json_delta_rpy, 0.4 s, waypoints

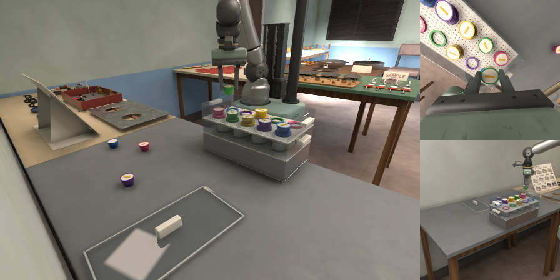R 445 153 237, 0 0 -100, 71 -71 0, 40. Base. Camera 1042 649 405, -64 -64 -43, -69 72 -4

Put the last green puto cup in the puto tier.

{"arm": {"position": {"x": -37.1, "y": 141.5, "z": -13.6}, "rotation": {"roll": 0.3, "pitch": 0.1, "yaw": 0.0}, "grip": 0.34}, "base": {"forward": 0.0, "left": 0.2, "turn_left": 0.0}}
